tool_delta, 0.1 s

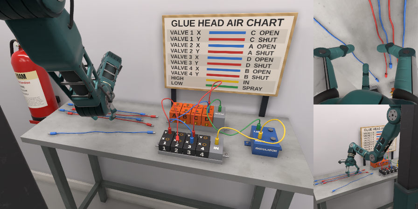R -251 482 791, 2 100 5, 93 -3 37, 62, tips 0 -39 146, 34 20 146, -34 20 146. Base. Camera 534, -3 48 87, 100 5 0

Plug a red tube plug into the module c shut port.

R499503481495512503491t500506494i494496491m506496491
